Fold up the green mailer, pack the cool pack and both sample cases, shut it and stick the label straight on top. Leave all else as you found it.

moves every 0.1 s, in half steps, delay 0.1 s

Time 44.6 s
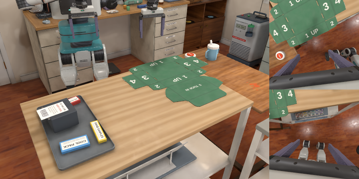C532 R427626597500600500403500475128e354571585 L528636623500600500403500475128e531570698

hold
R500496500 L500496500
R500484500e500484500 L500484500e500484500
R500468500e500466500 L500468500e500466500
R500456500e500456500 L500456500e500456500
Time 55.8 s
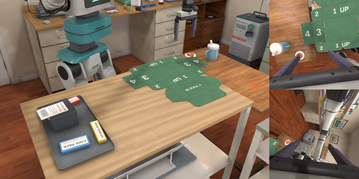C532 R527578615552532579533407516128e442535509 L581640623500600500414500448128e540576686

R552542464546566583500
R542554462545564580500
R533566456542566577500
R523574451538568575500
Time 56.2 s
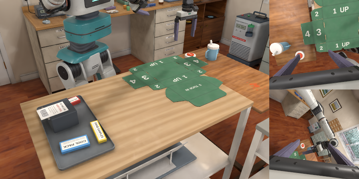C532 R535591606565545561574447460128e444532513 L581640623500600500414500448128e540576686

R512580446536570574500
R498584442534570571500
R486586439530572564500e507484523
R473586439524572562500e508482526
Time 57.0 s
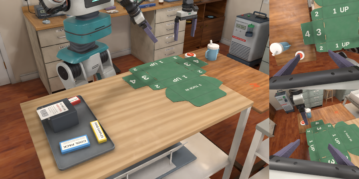C532 R524624581550584521503522403128e448525522 L581639623500600500414500448128e540576686

R433554458509564544500e507492519
R431544464506560540500e505492518
R431536468505556537500e504492515
R435528474502550534500e505494513
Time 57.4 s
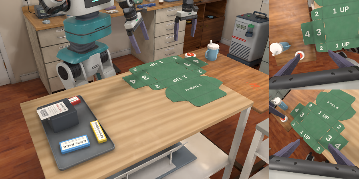C532 R509634573528596507451521415128e449523526 L581639623500600500414500448128e540576686

R441522480502546529500e505494513
R446518484501540527500e503496512
R450514488499534522500
R459510490498530519500
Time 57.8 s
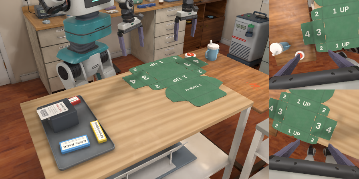C532 R496639569508600501422507438128e449522529 L581640623500600500414500448128e540576686

R466506493500524515500
R476504495499518511500e502496505
R484502497498512508500e502494510
R494500499
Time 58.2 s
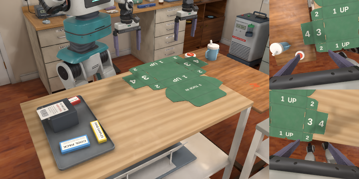C532 R491639568500600500414500448128e450521530 L581639623500600500414500448128e540576686

R498500499
hold
hold
R499524502500500500460 L500522500500500500460
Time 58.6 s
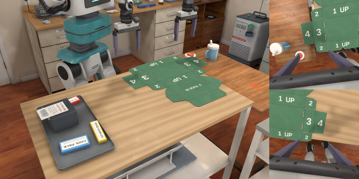C532 R491640568500600500415500448128e449521530 L581640623500600500414500448128e540576686

R499546502500500500460 L500546500500500500460
R500554500500500500460 L500556500500500500460
R502554501e527534504 L500554500
R500554500500500500460e526542492 L500552500499500497460
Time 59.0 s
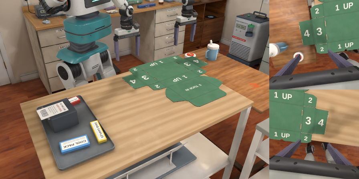C532 R491651568500600500415500448098e455528531 L581651623499600500414500448103e540579685

R500554500500500500460e523548489 L500554500499500497460
R500554500500500500460e521550488 L500554500500500500460
R500550500500500500460e517548486 L502550501500500500460
R500532500501500498460e509534486 L500532500500500500460
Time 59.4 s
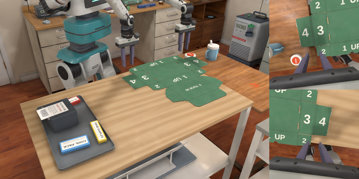C532 R490663568499600500415500448011e460539528 L581663623500600500414500448014e539583684

R500514500501500498479e502520490 L500516500500500500476
R500504500e499506493
Re501504498
hold
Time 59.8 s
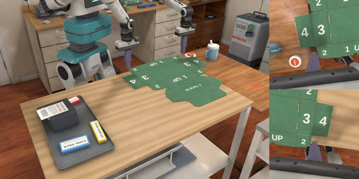C532 R490664568500600500415500448000e460541527 L581664623500600500414500448000e539584684

R500500500
R500504500 L500504500
R500522500498500499500e506524496 L500522500500498500500
R503540499e509544489 L498542499
R504540502e509546489 L498540499
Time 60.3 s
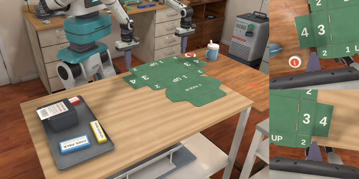C532 R490668568500600500415500448000e461547526 L581668623500600500415500448000e539586683

R504528502e507534494 L498528499
R506514505e504526495 L493514497
R513504506500500500500e502516496 L489504495
Re503514499 L494500495
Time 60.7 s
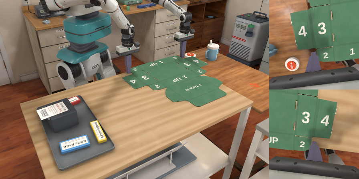C532 R491672568500600499415499448000e462552524 L579673622500600500415500448000e539587683

hold
hold
hold
R507492503 L495490496
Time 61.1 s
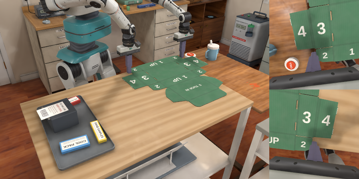C532 R492672568499600499415499448000e462553524 L579673622501600501415501447000e539587683

R504484500 L491480496499500502500
R494484489501496498500e487496481 L476484491499496502500
R484492473501492498500e474508457 L460494486499492502500
R478498461501490498500e463520441 L451498482499490502500
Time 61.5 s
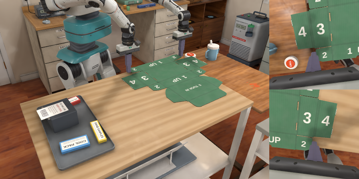C532 R490670565499600499416499445000e459553519 L575670621501600501417501445000e539586684

R473498453501488498500e456516438 L443498480499490502500
R470498446501488498500e450516437 L435500479499488502500
R467498443501486498500e443514438 L429500476498486504500
R466498440503484499500e435518439 L426500475498486504500
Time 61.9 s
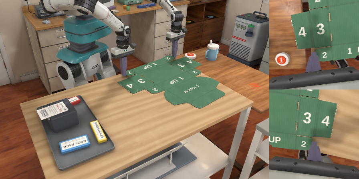C532 R482670551500600499423499437000e448557505 L561670616501600500423501436000e538587686

R464498439502484501500e425528437 L422500473499486502500
R465498438500486500500e426526446 L421498470499484502500
R467498438501486498500e426518455 L421500470498484504500
R470498440501484498500e425518461 L423500471498486504500
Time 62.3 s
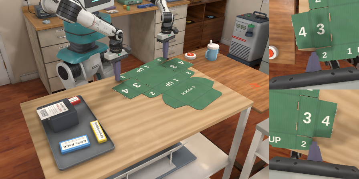C532 R475670539500600499429499429000e432562493 L546670611501600501430501428000e538589684

R471498443501484498500 L426500470499486502500e504512478
R473498448501486498500e437508475 L430500470499486502500e505508476
R475498453500488500500e438516478 L437498473497488501500
R479500460500490500500 L443500476498490504500
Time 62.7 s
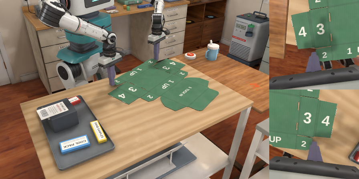C532 R468670527500600499437499422000e417564487 L532670606502600501438501422000e539591679

R486496467501492498500 L455498479498492504500
R493486486501494498500 L470488484
R503476503 L484478488
R511464514 L487466485
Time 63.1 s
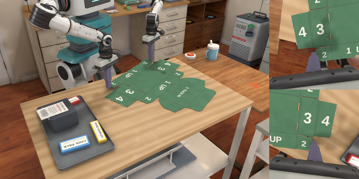C532 R466668522500600499440499420000e412563486 L526667603501600501441501419000e539592676

R517458521 L485460480
R522460528503500499500 L480460471
R523466531 L478468472
R508482510510500493500 L493482490492500507500
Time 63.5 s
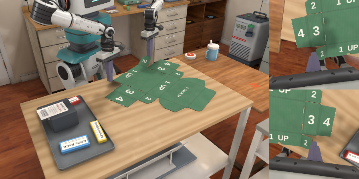C532 R469658527500600499440499420000e415559487 L523658598500600500441500419000e541591671

R491502487517500488500 L510502516485500513500
R478532472524500482500 L522530530476500518500
R478552472531500477500e396540492 L522552530470500522500
R486554483531500477500e413536497 L513556519469500523500
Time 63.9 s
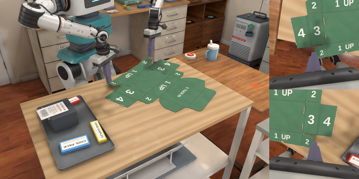C532 R465666521514597519442523422000e396565484 L526666604485597482443477421000e536590689

R496544494528500478500e441532504 L506544505470500522500
R507524508524500482500 L497524492475500517500
R514504517520500485500 L489502482478500514500
R521482527522500481500 L480482471477500516500
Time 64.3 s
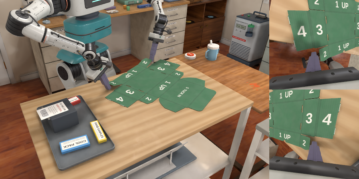C532 R466671523525591534446542428000e387571485 L526671602474590465447457427000e532590697

R526466534525500479500 L472466465474500519500
R533460544524500482500 L467460456477500516500e498496504
R536462547517500488500 L464464453483500512500e505500489
R541474554 L461474447
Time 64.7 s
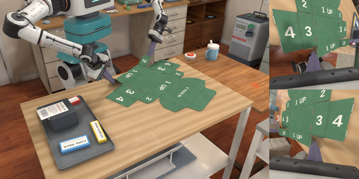C532 R473663531537580548452560436000e384573485 L519663593464580451453440436000e531590698

R543488559 L456488442
R540502556496500505500 L457504445506500496500
R537516550490500508500 L463516450510500492500
R535534545486500511500e603488506 L466534454513500491500
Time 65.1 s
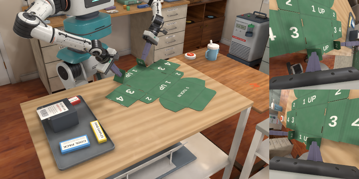C532 R482663544534582545451557434000e400572484 L510663581466582454451443434000e535596686

R529546538487500509500 L472546461513500491500
R517532521491500505500 L483532479508500493500
R502504505 L497504497
R488462483497502501500 L512462517503500497500
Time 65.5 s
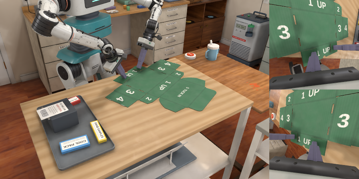C532 R486669549530587540449550430000e413571486 L506669576471587460449450430000e536600677

R477426463496500505500 L527426532506500496500
R471422443490500507500 L547422546510500493500
R469436424486500511500e453452498 L564436552513500491500
R479452411483500514500 L580454546519500487500
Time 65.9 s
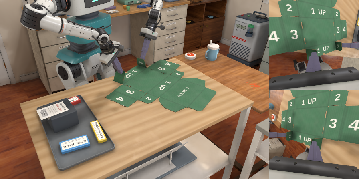C532 R480653537526591533446542427000e401561485 L516653585475591466446458427000e538590683

R495468401479500517500 L594470535522500486500
R520488399478500519500 L602488507523500484500
R544502404478498519500 L604504484523500484500
R554510406479500517500e583488516 L605512473523500484500e521490417
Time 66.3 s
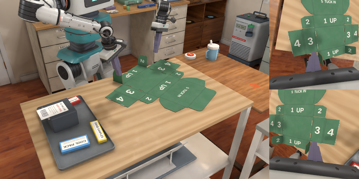C532 R484650515513597518442522422000e407557486 L538650588486597482443477421000e541586675

R558514408477500516500e586492520 L604514471521500483500e517488415
R562522414479500512500e586508524 L600522465518500484500e508492416
R566536425484500510500e589526528 L592538459515500487500
R567552436488500508500e584540532 L582552452511500490500
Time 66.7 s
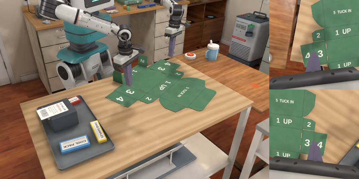C532 R500656495502600503440504420000e427559491 L562656579496600497441496419000e544584656

R564558448491500505500e578550536 L570558453507500490500
R542542466493500501500 L546542468503500493500
R521520483 L521520483
R507508494 L507508494
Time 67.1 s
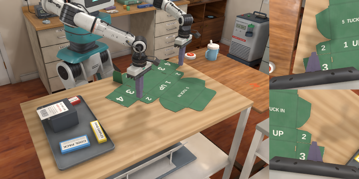C532 R507663489500600500440500420000e439567497 L570663573499600500441500419000e541586642

hold
R500502500
hold
R500504500 L500504500
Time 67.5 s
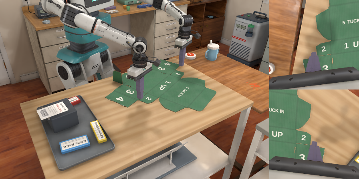C532 R508664488500600500440500420000e439567497 L570664573500600500441500419000e541586642

R504524500 L502526501
R508544502502498501500 L502546501
R507542503 L501544498
R505528503 L499528497
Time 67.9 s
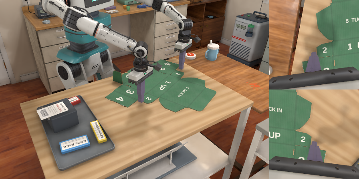C532 R509672489500600500441500419000e441572499 L571672573500600500441500419000e540590640

R506512507 L494512493
R507500510 L493500490
R507480510 L491482487
R507458510 L491460487
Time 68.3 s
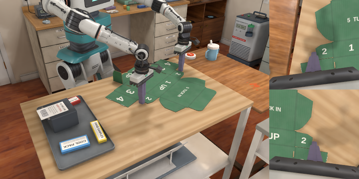C532 R510671490500600500441500419000e442572499 L570671572500600501441501419000e539590639

R512448517 L486448483
R518452524e508468506 L480450476497502501500e503488499
R522460530 L477458469e502484486
R523468531 L477468468e500480487
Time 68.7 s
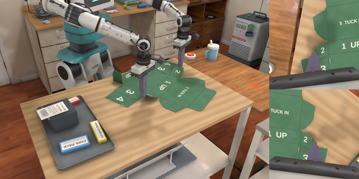C532 R513659494500600499441499419000e443566500 L567660568501600501441501419000e540586638

R508484512509500495500 L492484488491500505500
R489504486516500490500 L509504513484500510500
R478532470524500482500 L520532529476500518500
R478552470530500478500 L522552530469500523500
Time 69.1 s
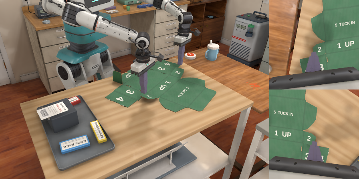C532 R511661492507599510441512420000e436568495 L569662570494599490441488420000e542588645

R485556480531500477500 L515556520469500523500
R496546494530500478500 L505544504470500522500
R506524505524500480500 L495522491475500517500
R514504517521500483500 L489502482478500514500
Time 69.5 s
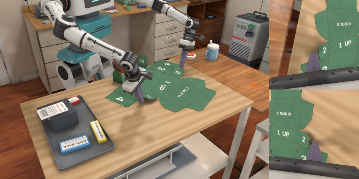C532 R510671490522592532446539426000e429581493 L570671572477592469445461426000e540596652

R520482529521500483500 L478482470477500516500
R525466536524500482500 L473468463474500519500
R534460546523500484500e500504500 L467460456477500516500
R535464549517500488500 L464462453483500512500
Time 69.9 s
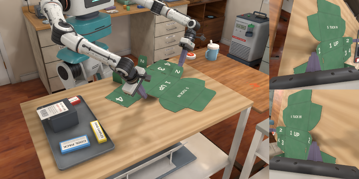C532 R516664499534581548452559435000e427584492 L564664563466581452452441435000e539598653

R541472554510500493500 L459474446
R544488558503500499500 L456488442
R542502557494500504500 L460504444506500496500e499494464
R537516550488500508500 L463518450512500492500
